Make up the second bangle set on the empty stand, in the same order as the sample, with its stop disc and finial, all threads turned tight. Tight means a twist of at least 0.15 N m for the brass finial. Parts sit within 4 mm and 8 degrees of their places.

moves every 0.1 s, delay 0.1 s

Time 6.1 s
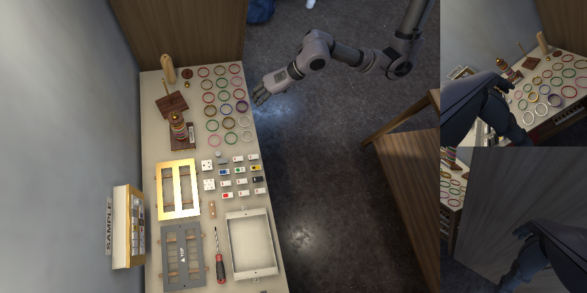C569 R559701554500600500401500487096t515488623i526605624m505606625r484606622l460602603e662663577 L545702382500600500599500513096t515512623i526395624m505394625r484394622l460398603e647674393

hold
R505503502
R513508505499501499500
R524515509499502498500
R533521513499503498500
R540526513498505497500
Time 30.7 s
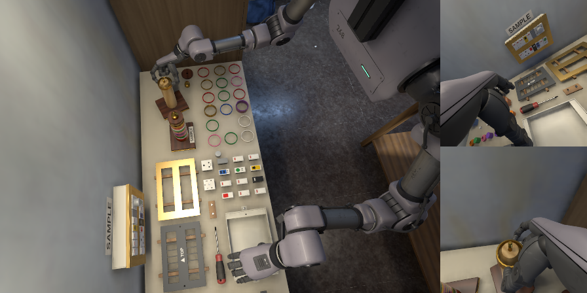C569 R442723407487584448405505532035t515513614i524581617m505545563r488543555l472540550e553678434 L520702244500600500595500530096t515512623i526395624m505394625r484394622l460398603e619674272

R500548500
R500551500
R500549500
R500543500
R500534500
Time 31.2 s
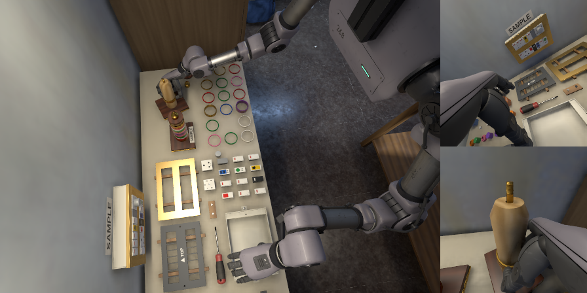C569 R442749407487584448405505532035t515513614i524581617m505545563r488543555l472540550e549678426 L520702244500600500595500530096t515512623i526395624m505394625r484394622l460398603e619674272

R500525501
R500517500
R500509500
hold
R500500501500500500500
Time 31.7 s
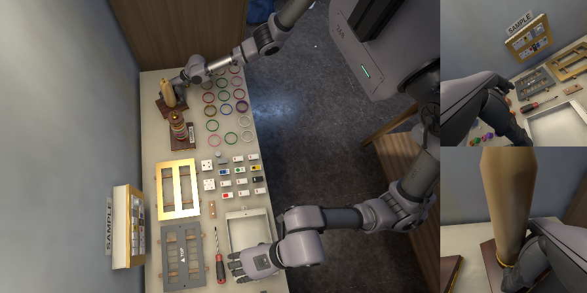C569 R442759407486584448405505532035t515513614i524581617m505545563r488543555l472540550e542677422 L520702244500600500595500530096t515512623i526395624m505394625r484394622l460398603e619674272

hold
hold
R500498500t501506499i500493498
R500496500t500502500i500498500
R500495501t500500501i500500501
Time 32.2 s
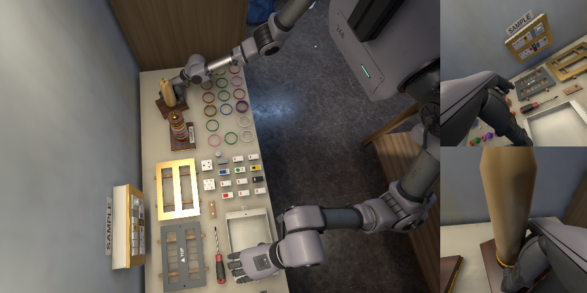C569 R442759407486584448405505532035t515513614i524581617m505545563r488543555l472540550e542677422 L520702244500600500595500530096t515512623i526395624m505394625r484394622l460398603e619674272

R501495503t500499502i500501502
R503495511t500499502i500500502
R507495521500501500500t500499502i500501502
R516493527500503500500t500497505i500503504m500499503r500499503l500499502
R527491525501507499500t500496506i500505505m500499507r500498506l501498505
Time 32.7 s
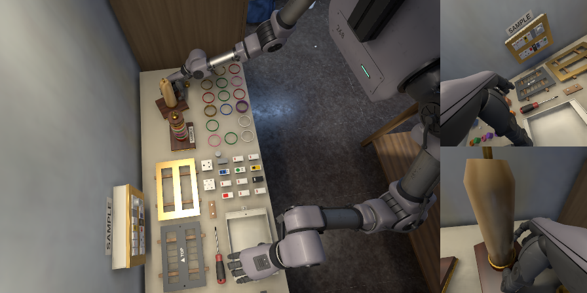C569 R444755414486584448406505533039t515510617i524583620m505545563r488543555l472540551e545677426 L520702244500600500595500530096t515512623i526395624m505394625r484394622l460398603e619674272

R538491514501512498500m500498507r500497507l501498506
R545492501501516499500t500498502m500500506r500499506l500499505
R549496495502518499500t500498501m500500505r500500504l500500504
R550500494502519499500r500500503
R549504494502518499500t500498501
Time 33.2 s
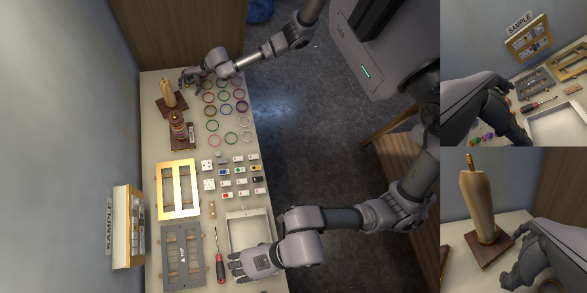C569 R465752419476587456417505556045t515506623i524588625m505544573r489540565l473538558e571680432 L520702244500600500595500530096t515512623i526395624m505394625r484394622l460398603e619674272

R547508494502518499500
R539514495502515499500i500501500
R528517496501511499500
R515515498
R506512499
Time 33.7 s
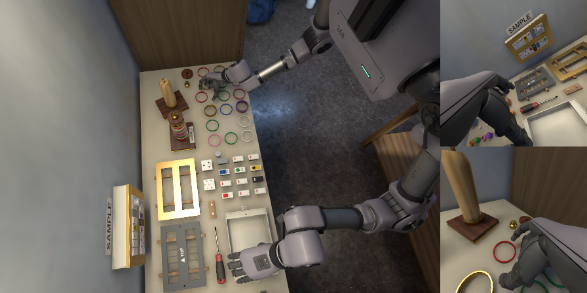C569 R485757418467588467435505576047t515504624i524588625m505544574r489540566l473538559e589679426 L520702244500600500595500530096t515512623i526395624m505394625r484394622l460398603e619674272

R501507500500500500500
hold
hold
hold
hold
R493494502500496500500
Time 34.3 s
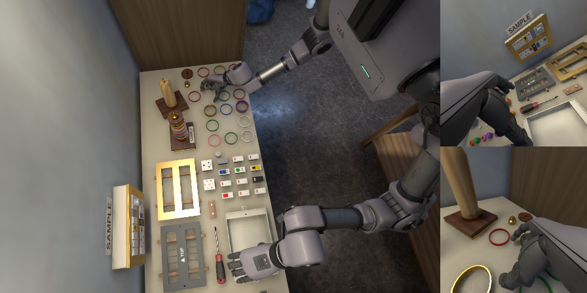C569 R485760418467588467435505576047t515504624i524589625m505544574r489540566l473538559e589679425 L520702244500600500595500530096t515512623i526395624m505394625r484394622l460398603e619674272

R485488503500491500500
R477485504500487500500
R474487504500484500500
R473493504500483500500
R474499504500484500500
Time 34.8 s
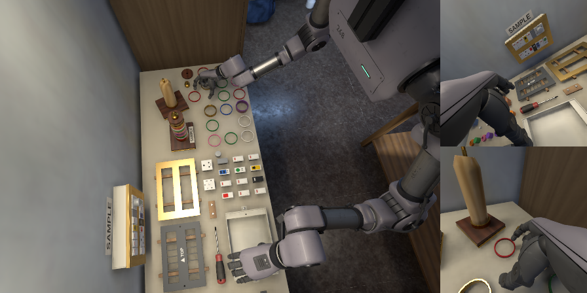C569 R477755419473588461423505563047t515504624i524589625m505544574r489540566l473538559e584680429 L520702244500600500595500530096t515512623i526395624m505394625r484394622l460398603e619674272

R479507504500487500500
R486513503501490500500
R493514501
R498510500
R501506500
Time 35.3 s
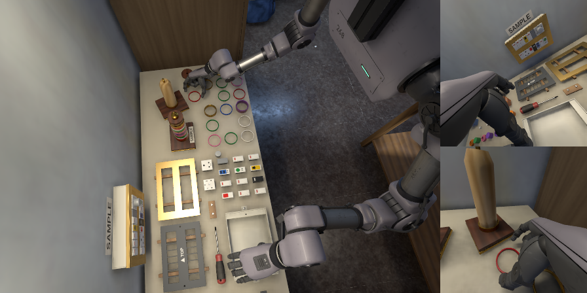C569 R468758420482588457411504546047t515504624i524589625m505544574r489540566l473538559e572680432 L520702244500600500595500530096t515512623i526395624m505394625r484394622l460398603e620674272

hold
hold
hold
hold
R500508499t501503495i500496495
R499516499t501507491i500493491
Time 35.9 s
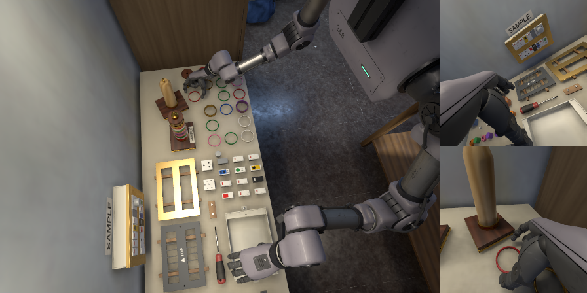C569 R468760420482588457411504546046t515504623i524588624m505544574r489540566l473538559e571680431 L520702244500600500595500530096t515512623i526395624m505394625r484394622l460398603e619674272

R499515499t501507490i500496493
R499510500t500504493i500496493
Rt500503496i500498497
Rt500504501i500494499m500500499r500500499
Ri500495501m500500498r500500498l500500499
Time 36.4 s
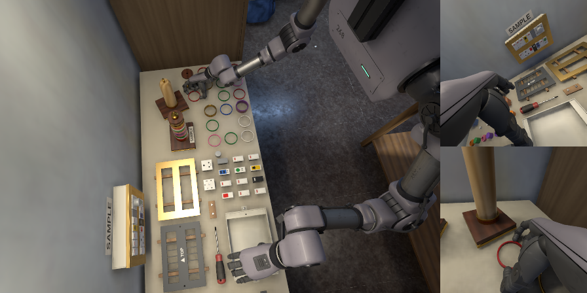C569 R467766420482588457411504546035t516512612i524581614m505544574r489540566l473538559e568681428 L520702244500600500595500530096t515512623i526395624m505394625r484394622l460398603e619674272

Rt500505500i500494499l500500498
Rt500506498m500500498r500500498
R501500499
R501499500
R501499500499499499500t500504500i500496499
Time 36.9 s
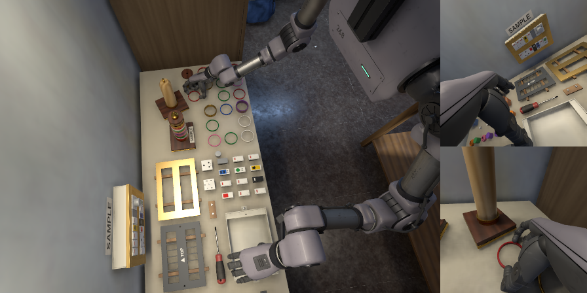C569 R467765420482588457411504546031t516514612i524578614m505544571r489540563l473538557e568681429 L520702244500600500595500530096t515512623i526395624m505394625r484394622l460398603e619674272

R500498500i500495499m500500499r500501499l500500499
R500497500500500500500t500505499m500500498
R500496500t500506499i499494498r500501498l500501498
R500495500t501507499i500493498m500500498
R499487501t501508499i499492498
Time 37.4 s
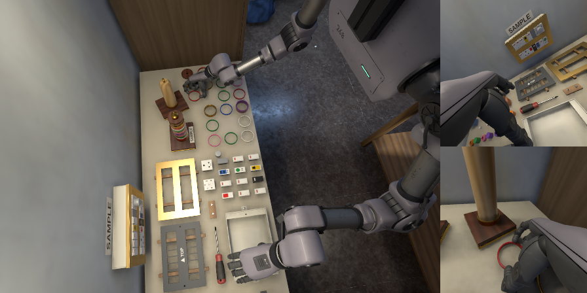C569 R468764420483588456411505546031t515514612i524578613m505544569r488541561l473538555e569681429 L520702244500600500595500530096t515512623i526395624m505394625r484394622l460398603e619674272

R498476501t501509498i499491497m500500498r500500499l500500499
R493463504t501510498r500500498
R487454507500499500500i499490497m500500498l500500499
R481449509t502511498i499489497l500501499
R480449508499499500500
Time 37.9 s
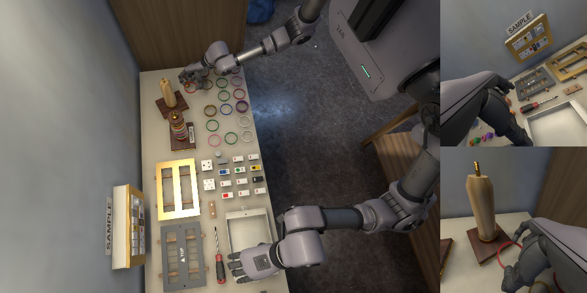C569 R464746422483588457411505545031t515514612i524578613m505544566r488541559l473539554e572679436 L520702244500600500595500530096t515512623i526395624m505394625r484394622l460398603e619674272

R478448507499498500500t502513497i499488496m500501498r500501498l500501498
R477449505
R476449501499497500500t502515497i499486496m500501498r500501498
R475450495499497500500l500500499
R474456484499496501500m500500499
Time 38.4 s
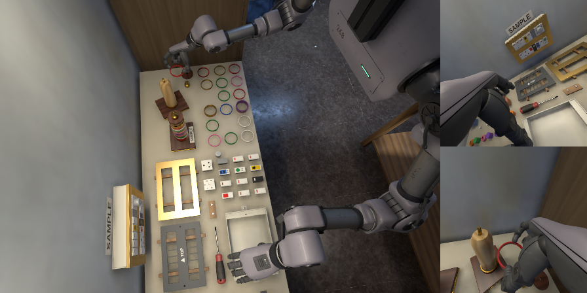C569 R452719423484588455409505542032t515514612i524578613m505545564r488543557l472540552e564674448 L520702244500600500595500530096t515512623i526395624m505394625r484394622l460398603e620674272

R474464474499495501500
R480480468499495500500m500500499
R487495469499496500500
R494502477499497500500
R496502486
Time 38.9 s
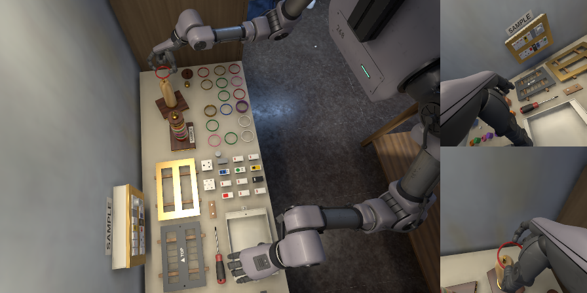C569 R442706409487587452406506535032t515514612i524578613m505545563r488543556l472540551e552676439 L520702244500600500595500530096t515512623i526395624m505394625r484394622l460398603e619674272

R498501495
hold
hold
R500500500
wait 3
R500511501495499500500
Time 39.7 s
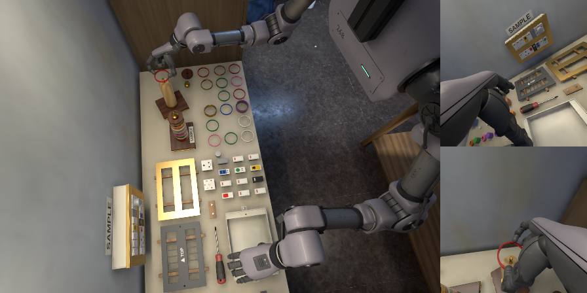C569 R442707407488587452406505534032t515514612i524578613m505545563r488543556l472540551e551677435 L520702244500600500595500530096t515512623i526395624m505394625r484394622l460398603e619674272

R500523501492500500500
R501531502493500500500
R501535500495500500500
R501540501
R501544501
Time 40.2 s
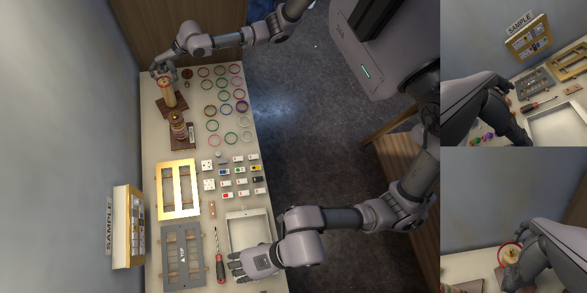C569 R442718407488582444406509533032t515514612i524578613m505545563r488543556l472540551e552677436 L520702244500600500595500530096t515512623i526395624m505394625r484394622l460398603e619674272

R500549500
R500554499
R500551500
R500543500
R500532500
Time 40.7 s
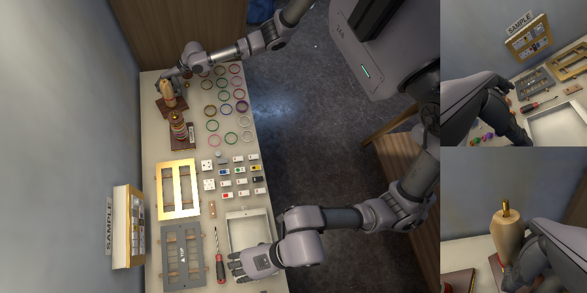C569 R442742407489581443406510532032t515515612i524578613m505545562r488543556l472540551e548678428 L520702244500600500595500530096t515512623i526395624m505394625r484394622l460398603e619674272

R500521500
R500510500
hold
hold
R500499500t502511498i499489497
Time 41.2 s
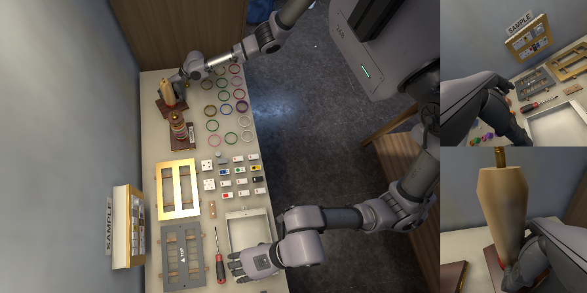C569 R442755407488581443406509533032t515515612i524578613m505545562r488543556l472540551e544677424 L520702244500600500595500530096t515512623i526395624m505394625r484394622l460398603e619674272

R500497500t501504499i500496499
R500495501t500500501i500500501
R500494504t500499501i500501501
R503495511t500498502i500501502
R507496519t499496504i500504504m500499503r500499502l500499502
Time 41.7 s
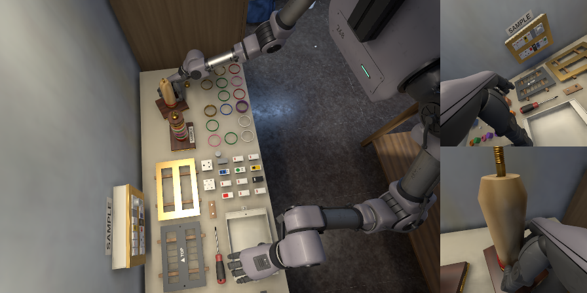C569 R442753407488581443406509533032t516514613i524578614m505545562r488543556l472540551e545677425 L520702244500600500595500530096t515512623i526395624m505394625r484394622l460398603e619674272

R518495527500501500500t499493508i500505507m500499507r500499505l500499504
R529493528500503500500t500493509i500505508m500498507r500498506l501498505
R543494518501505500500t500495505i500505505m500500506r500499506l500499505
R551496506501506500500m500500505r500499504l500499504
R555498500501507500500t500499500i500502501r500500503
